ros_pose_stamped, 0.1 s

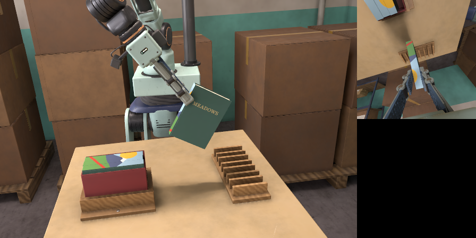R 580 92 263, -4 58 -81, -100 -7 0, 21. Base. Camera 1363 82 516, -93 -1 -38, 1 100 -6
pose: {position: {x: 0.5800, y: 0.0919, z: 0.2625}, orientation: {x: -0.698, y: 0.649, z: 0.224, w: 0.206}}
gripper: {position: 0.0214}
base: {forward: 0.0000, left: 0.0000, turn_left: 0.000}

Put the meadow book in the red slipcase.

pose: {position: {x: 0.5710, y: 0.0508, z: 0.2835}, orientation: {x: -0.708, y: 0.688, z: 0.118, w: 0.113}}
gripper: {position: 0.0000}
base: {forward: -0.0001, left: 0.0000, turn_left: 0.000}
